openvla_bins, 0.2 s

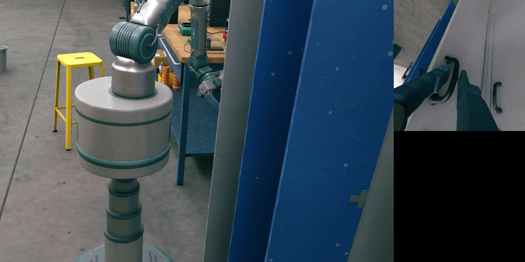R 130 -88 1791, 50 84 -21, 70 -25 66, 21. Camera 1583, 8 -90 -43

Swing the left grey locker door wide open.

122 123 137 128 128 128 74
